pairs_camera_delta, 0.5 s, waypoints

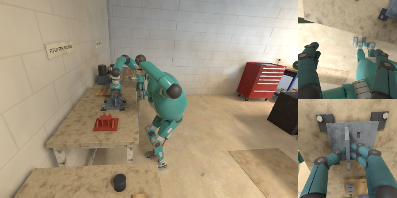R -294 -7 1234, -9 90 43, -99 -3 -14, 1, tips 0 -9 145, 12 10 146, -12 10 146. L -65 -41 1001, -5 90 43, -31 -42 85, 126, tips 0 75 145, 12 -74 147, -12 -74 147. Base. Camera 619, 5 -90 -43

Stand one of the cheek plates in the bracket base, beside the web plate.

R: position x=-1 y=+11 z=+5 grip=-1 thumb thumb_x=+0 thumb_y=+29 thumb_z=-19 index index_x=+0 index_y=-25 index_z=-14 middle middle_x=+0 middle_y=-25 middle_z=-14 | L: position x=+0 y=+0 z=+0 | base forward=+0 left=+0 turn_left=+0.0
